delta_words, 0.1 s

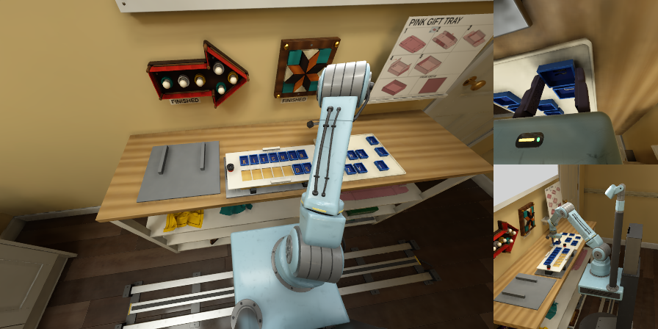R 383 582 591, 1 100 0, -13 0 99, 49. Base. Camera 614, 0 80 60, 100 0 0

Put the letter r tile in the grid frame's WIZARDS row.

R left 11 up 37 near 9 tipaway 0 close 4 B500500500
